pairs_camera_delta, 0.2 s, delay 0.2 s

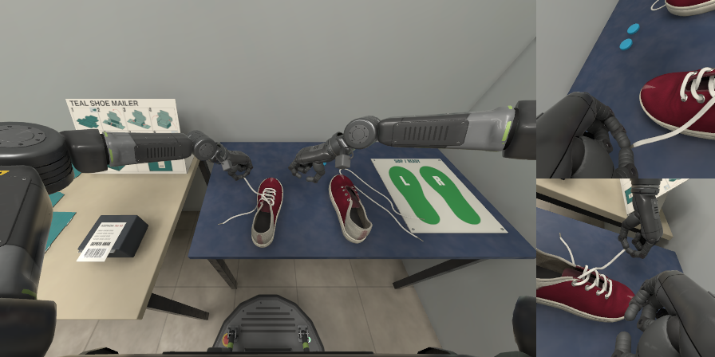R 113 3 572, -4 71 70, -88 -35 31, 6, tips 17 32 106, 18 62 108, 6 44 74, -10 40 66, -21 39 60. L -96 -4 687, 4 69 72, -74 50 -44, 0, tips 17 -39 107, 19 -52 109, 7 -44 67, -10 -41 60, -22 -41 55. Base. Head 0 46. Camera 602, 0 -66 -76

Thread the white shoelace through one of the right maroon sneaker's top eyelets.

R: grip=+1 thumb thumb_x=+0 thumb_y=+0 thumb_z=+0 index index_x=+0 index_y=+0 index_z=+0 middle middle_x=+0 middle_y=+0 middle_z=+0 little little_x=+0 little_y=+0 little_z=+0 | L: position x=+6 y=+49 z=+46 rotation rx=-6.5 ry=+4.6 rz=-3.9 grip=+1 thumb thumb_x=+1 thumb_y=-3 thumb_z=-2 index index_x=+1 index_y=+4 index_z=-3 middle middle_x=+0 middle_y=+0 middle_z=+0 ring ring_x=+0 ring_y=+0 ring_z=+0 little little_x=+1 little_y=+1 little_z=-1 | base forward=+0 left=+0 turn_left=+0.0
